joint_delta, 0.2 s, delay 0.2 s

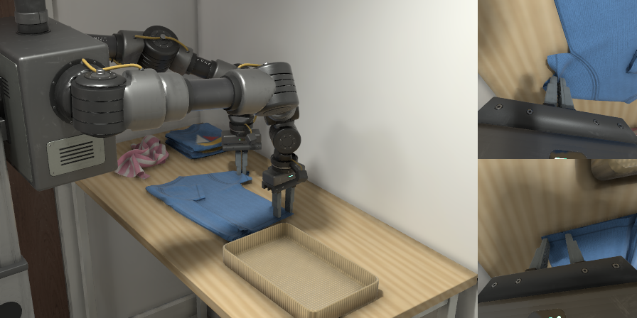R joints 87 7 -122 64 -59 10 -124, 602 -143 20, 0 0 -100, -100 -8 0, 32. L joints 84 -5 -130 38 -58 26 24, 651 111 25, 0 0 -100, -87 49 0, 4. Torso joints 791. Base. Camera -408 -1358 867, 53 74 -41, 81 -58 0

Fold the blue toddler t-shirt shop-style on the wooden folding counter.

R489484490455507518481500 L499499499498500501500502 B500500500
